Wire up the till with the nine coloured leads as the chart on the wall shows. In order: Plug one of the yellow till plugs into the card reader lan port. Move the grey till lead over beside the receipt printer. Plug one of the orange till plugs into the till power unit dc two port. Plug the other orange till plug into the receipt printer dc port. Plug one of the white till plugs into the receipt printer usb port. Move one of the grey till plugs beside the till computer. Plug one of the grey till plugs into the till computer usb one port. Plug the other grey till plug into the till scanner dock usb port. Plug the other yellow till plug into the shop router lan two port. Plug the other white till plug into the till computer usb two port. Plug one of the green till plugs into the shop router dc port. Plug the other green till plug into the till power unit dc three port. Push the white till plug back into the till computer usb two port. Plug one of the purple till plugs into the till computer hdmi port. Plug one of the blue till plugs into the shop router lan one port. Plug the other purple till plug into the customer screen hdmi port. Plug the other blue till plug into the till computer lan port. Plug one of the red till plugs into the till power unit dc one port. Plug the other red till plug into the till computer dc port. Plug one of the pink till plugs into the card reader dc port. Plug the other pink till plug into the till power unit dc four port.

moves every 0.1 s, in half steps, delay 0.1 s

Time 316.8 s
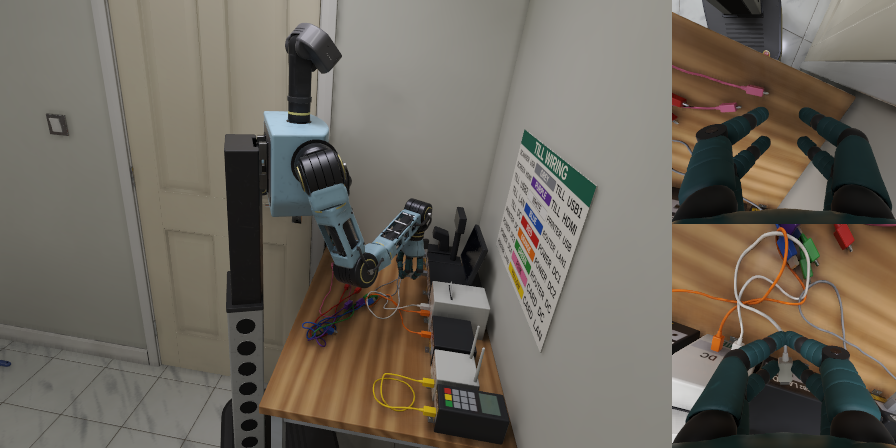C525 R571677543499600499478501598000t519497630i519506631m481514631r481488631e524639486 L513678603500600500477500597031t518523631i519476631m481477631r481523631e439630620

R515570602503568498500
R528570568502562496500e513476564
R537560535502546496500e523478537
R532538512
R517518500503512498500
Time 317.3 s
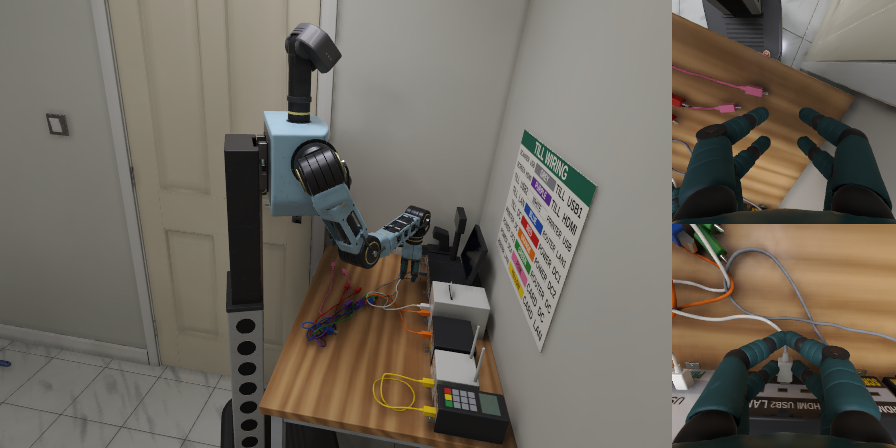C525 R576690557499600499514501599000t519497630i519506631m481514631r481488631e527634499 L513678603500600500477500597031t518523631i519476631m481477631r481523631e438630620

R506504498
hold
R499500498
hold
R502500496
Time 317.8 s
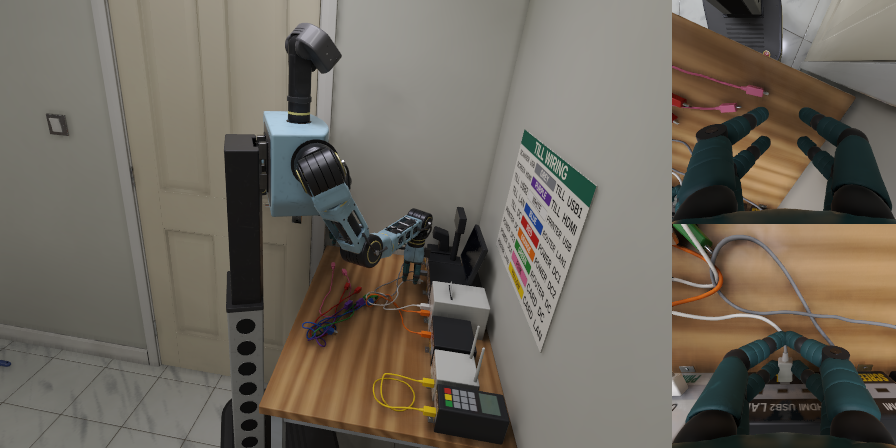C525 R577690557500600500516500599000t519497630i519506631m481514631r481488631e527634499 L513678603500600500477500597031t518523631i519476631m481477631r481523631e438630620

R510502493499496503500
R515502490
R516502491
hold
R505498497
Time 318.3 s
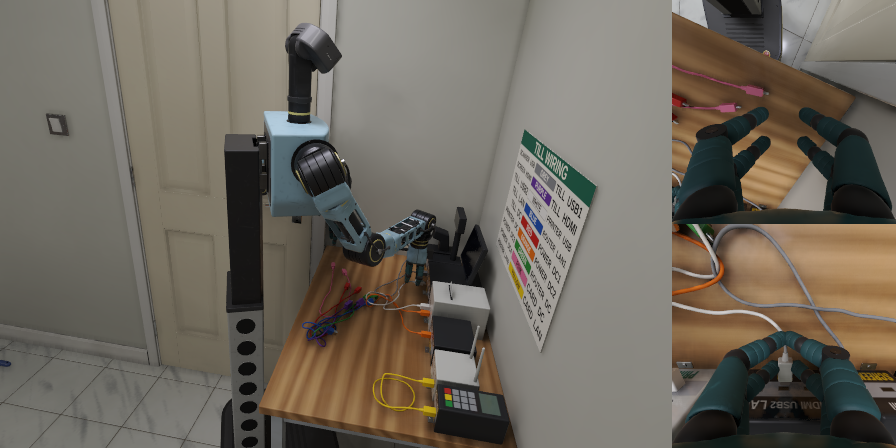C525 R580691556499600499514501599000t519497630i519506631m481514631r481488631e529633499 L513678603500600500477500597031t518523631i519476631m481477631r481523631e438630620

R501498497
hold
hold
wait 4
R501498497
R502498496
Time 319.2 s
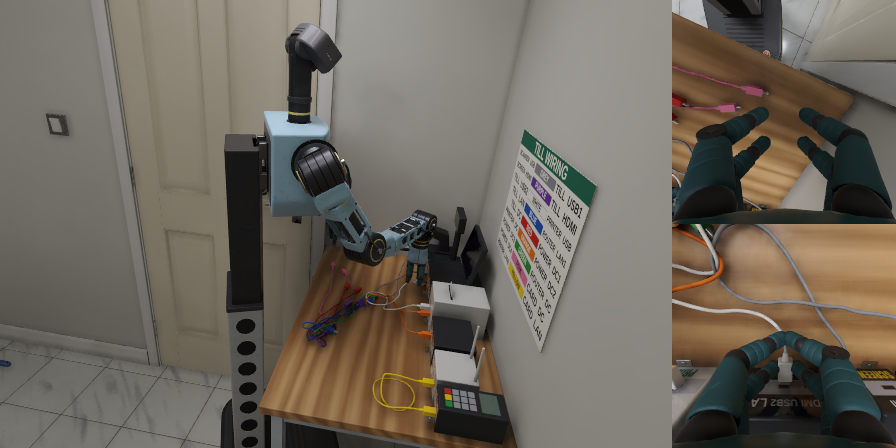C525 R580691556499600499514501599000t519497630i519506631m481514631r481488631e529633499 L513678603500600500477500597031t518523631i519476631m481477631r481523631e438630620

R504498495
R505498494
R507498495
R507498495
R508498497
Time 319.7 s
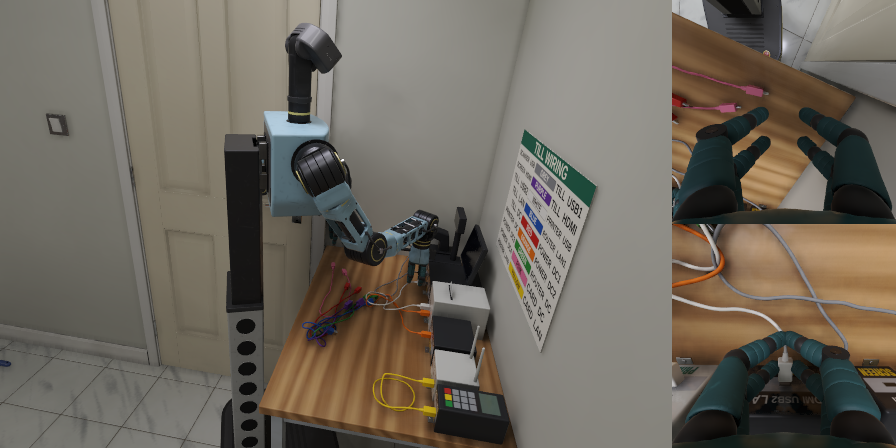C525 R581691556499600500514501599000t519497630i519506631m481514631r481488631e530632499 L513678603500600500477500597031t518523631i519476631m481477631r481523631e438630620

R508500497
R508500497
hold
hold
hold
R509498496
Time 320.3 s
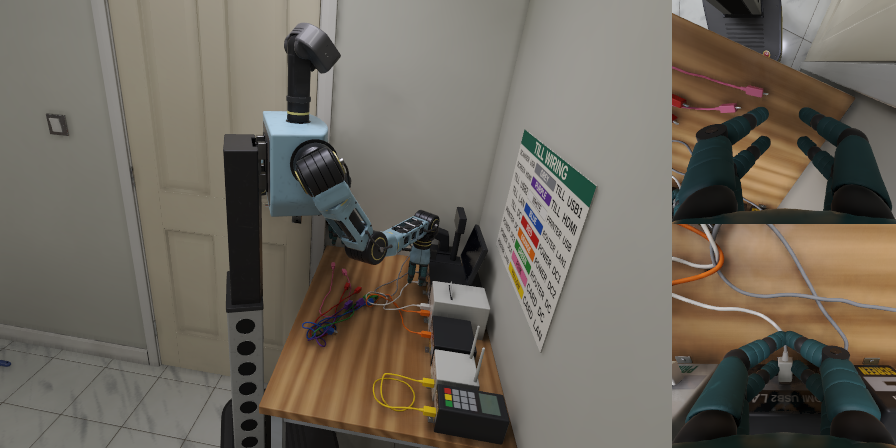C525 R581691556498600500514501599000t519497630i519506631m481514631r481488631e531632500 L512678603500600500477500597031t518523631i519476631m481477631r481523631e439630620

R514498495
R517498493
R520500494
R522500492
R523500494
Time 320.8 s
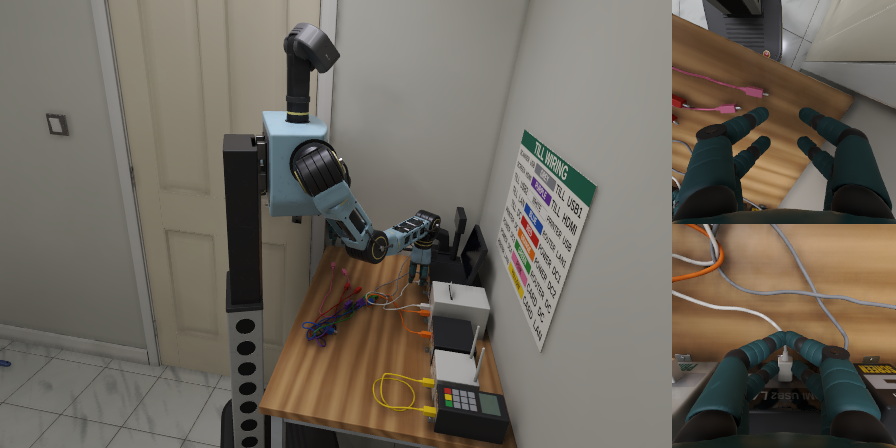C525 R583691555498600500514501599000t519497630i519506631m481514631r481488631e532631500 L512678603501600500477500597031t518523631i519476631m481477631r481523631e439630620

hold
hold
hold
hold
hold
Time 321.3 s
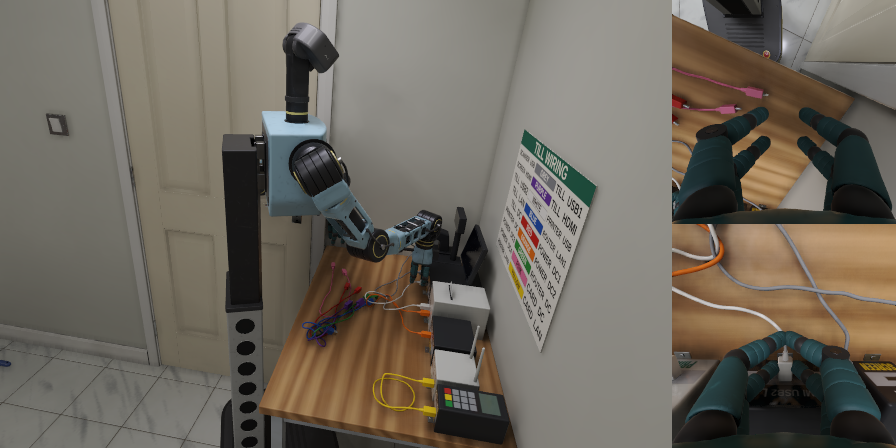C525 R583690555498600500514501599000t519497630i519506631m481514631r481488631e532631500 L512678603501600500477500597031t518523631i519476631m481477631r481523631e439630620

R508502497
R501502497t500521486i500467476m500465478r500533478
R499500498t500501496i500490492m500485492r500513492
R498498497t500484500i500512499m500504499r500493499
R493478497501498497500t500480501i500517500m500509500r500489500
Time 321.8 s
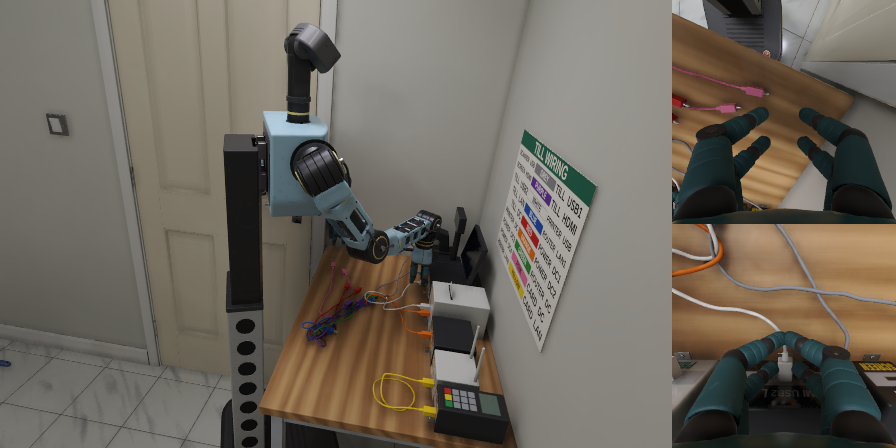C525 R583690555499600500514501599005t519489630i519510629m481517630r481485630e531631500 L513678603500600500477500597031t518523631i519476631m481477631r481523631e439630620

R484458494501494497500t500481502m500510501r500488501
R451448483501478497500t500492501m500507501r500492501
R420452468500460500500m500502500r500497500
R391472451500440500500t500501500
R378490443498430501500m500499500r500501500
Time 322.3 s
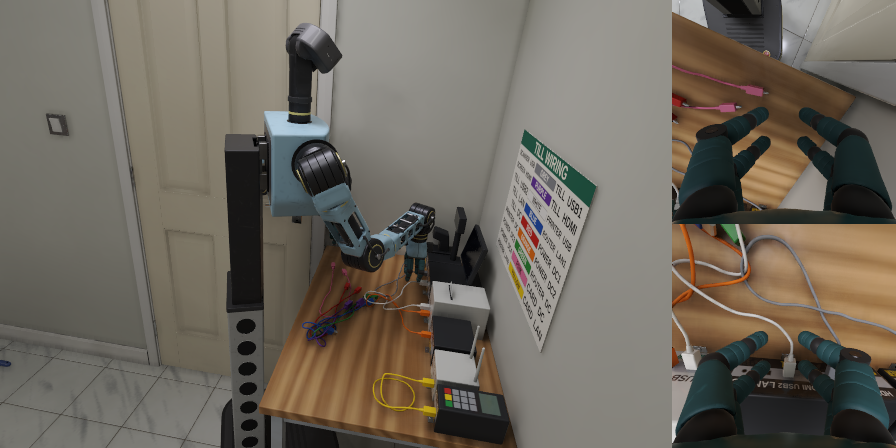C525 R573682551501600500496500600030t519476631i519523631m481524631r481476631e525637492 L513678603500600500477500597031t518523631i519476631m481477631r481523631e438630620

R373504440498424501500
R377508442499426503500
R394508449499436503500
R415506459498450504500
R446504474498468504500
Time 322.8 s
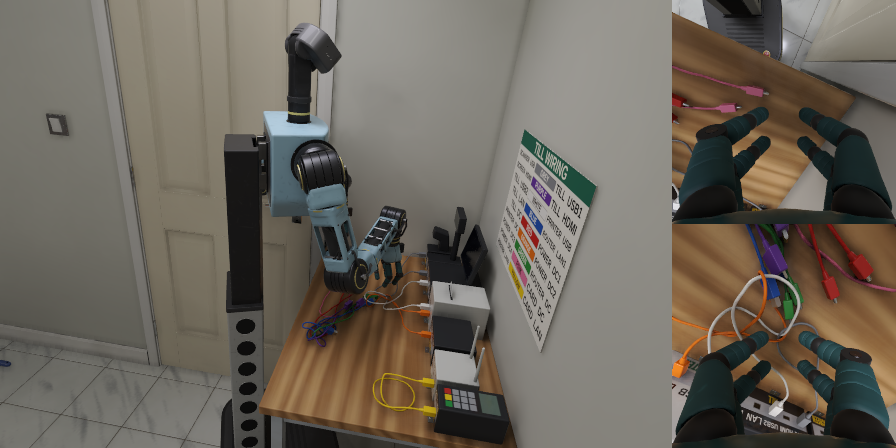C525 R550683541501600500450500587030t519477631i519523631m481523631r481477631e516642473 L513678602500600500477500597031t518523631i519476631m481477631r481523631e439630620

hold
hold
hold
hold
R511502480486496500500t500495500i500505500m500505500r500495500
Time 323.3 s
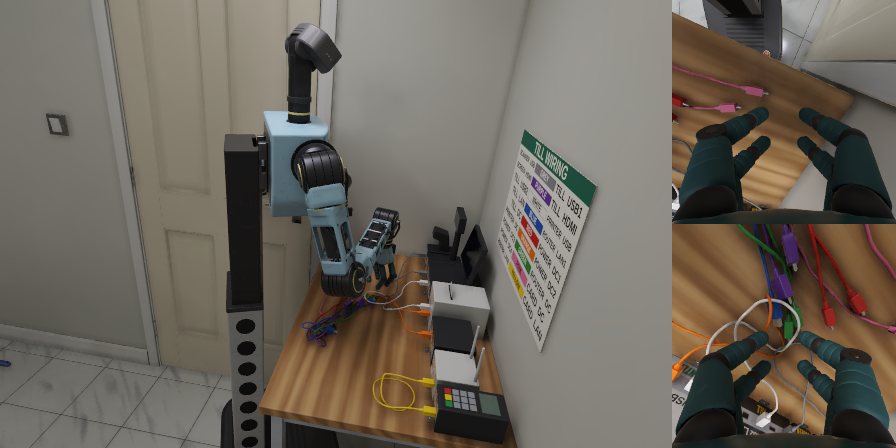C525 R547684539500600500444500583030t519477631i519523631m481523631r481477631e515642471 L513678603500600500477500597031t518523631i519476631m481477631r481523631e439630620

R523502460471492501500
R537502441456486499500
R542502434447480498500t500499500e593464501
R544502430443476498500e632434491
R547506424440476498500e645414492
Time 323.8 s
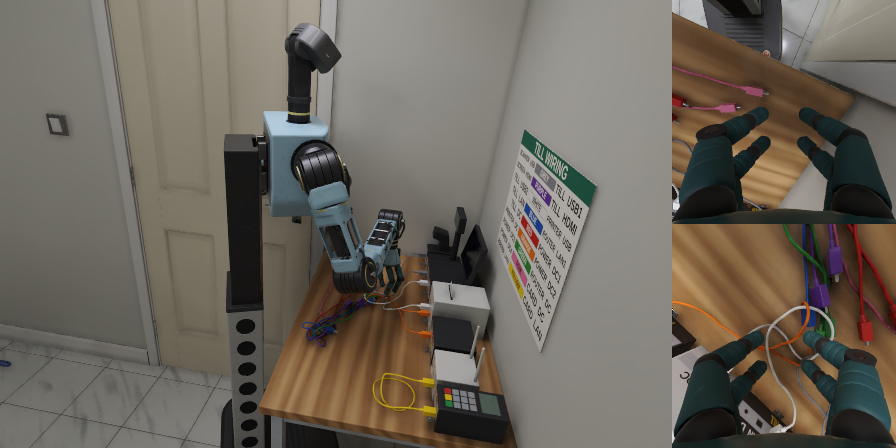C525 R554684528503595468434526571040t519472631i519528631m481528631r481472631e529637472 L513678603500600500477500597031t518523631i519476631m481477631r481523631e439630620

R545522425444480497500e617420504
R539538437454482497500e573446518
R524550461470488499500
R512550482
R504536495
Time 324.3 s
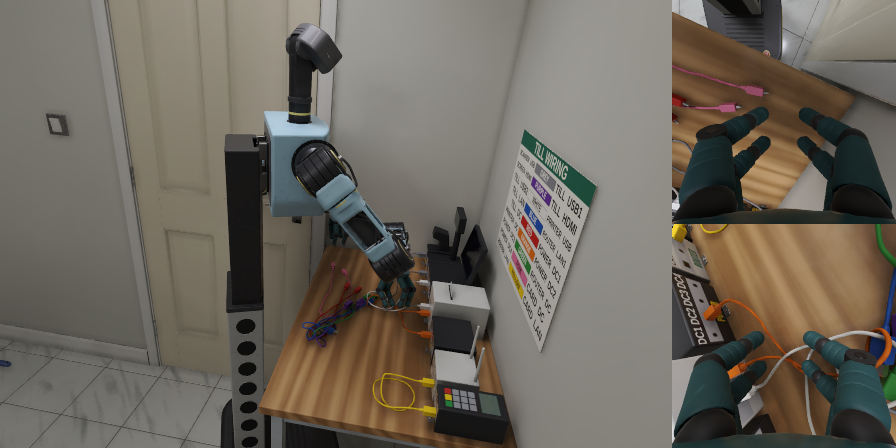C525 R561692518508583445429543555040t519472631i519528631m481528631r481472631e543627475 L513678603500600500477500597031t518523631i519476631m481477631r481523631e438630620

R499520498
R499508498
hold
hold
hold
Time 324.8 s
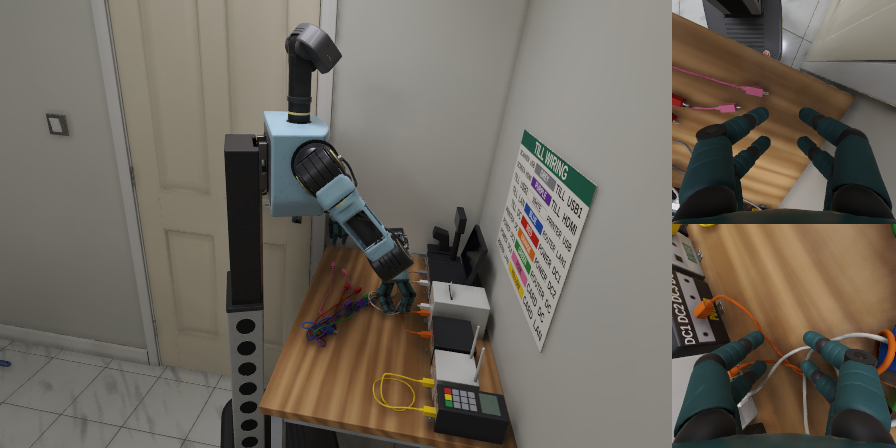C525 R561694518508583445428543555040t519472631i519528631m481527631r481472631e543627475 L513678603500600500477500597031t518523631i519476631m481477631r481523631e438630620

R499482498m500502501
R498466497
R501466487
R500482478
R501510480
R500530486
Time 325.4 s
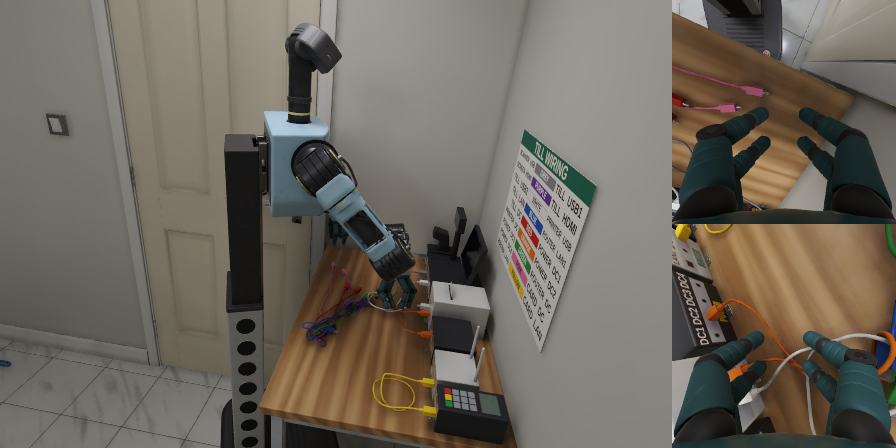C525 R561690515509584446429543555040t519472631i519528631m481529632r481472631e544626472 L513678603500600500477500597031t518523631i519476631m481477631r481523631e438630620

R498530494
Rm500500499
hold
hold
hold
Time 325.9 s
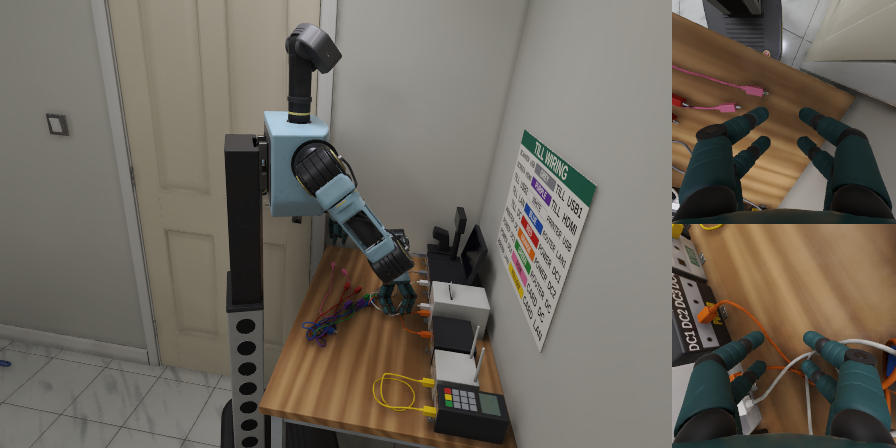C525 R561694515508583445429543555040t519472631i519528631m481527630r481472631e543627473 L513678603500600500477500597031t518523631i519476631m481477631r481523631e438630620

R495502482500502500500
R490504468502506499500
R485504454502510499500m500502501
R484502448503512501500
R482500447503514501500
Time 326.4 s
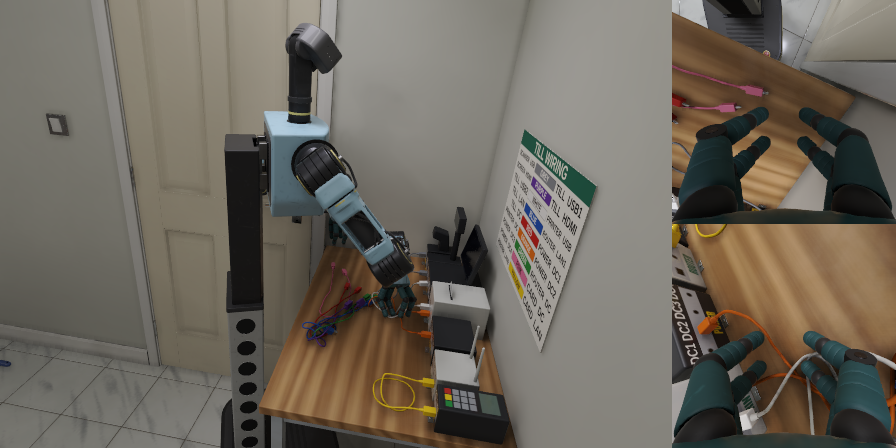C525 R559694509506584447432543560040t519472631i519528631m481527630r481472631e542627467 L513678603500600500477500597031t518523631i519476631m481477631r481523631e438630620

R482500449503512501500
R487500463
Rm500503501
R495502489498502501500
hold
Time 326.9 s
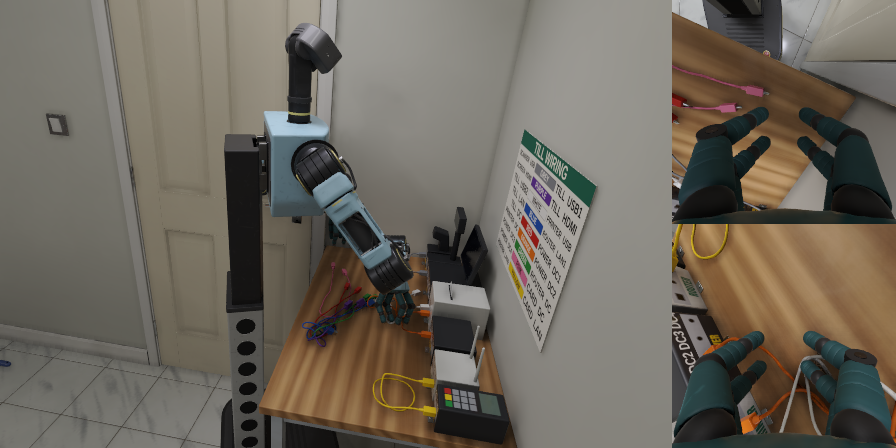C525 R558694504504585448435542563040t519472631i519528631m481527631r481472631e541626460 L513678603500600500477500597031t518523631i519476631m481477631r481523631e438630620

hold
Rm500504501
R496500491t500505500i500495500m500497501r500505500
R493500483m500496500
R494492487501500502500t500501500i500499500m500499500r500501500
